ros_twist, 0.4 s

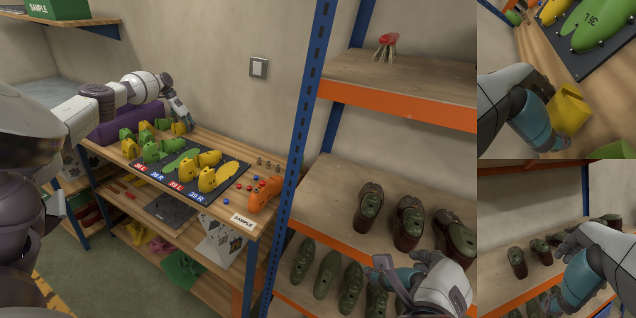R 689 -281 1082, 39 58 -72, 90 -38 19, 79, tips 21 8 153, 30 108 155, 6 108 154. L 694 858 880, 15 20 -97, -40 91 12, 69, tips 22 -14 153, 30 -105 155, 5 -101 154. Base. Camera 268 -335 1514, 47 68 -57, 84 -54 4

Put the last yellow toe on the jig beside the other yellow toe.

right_twist: {linear: {x: 0.000, y: 0.000, z: 0.000}, angular: {x: 0.00, y: 0.00, z: 0.00}}
right_gripper: {position: 0.080}
right_thumb: {thumb_x: 0.000, thumb_y: 0.000, thumb_z: 0.000}
right_index: {index_x: 0.000, index_y: 0.000, index_z: 0.000}
right_middle: {middle_x: 0.000, middle_y: 0.000, middle_z: 0.000}
left_twist: {linear: {x: 0.000, y: -0.008, z: 0.085}, angular: {x: 0.00, y: 0.00, z: 0.00}}
left_gripper: {position: 0.054}
left_thumb: {thumb_x: 0.000, thumb_y: 0.000, thumb_z: 0.000}
left_index: {index_x: 0.000, index_y: 0.000, index_z: 0.000}
left_middle: {middle_x: 0.000, middle_y: 0.000, middle_z: 0.000}
cmd_vel: {linear: {x: 0.000, y: 0.000}, angular: {z: 0.000}}
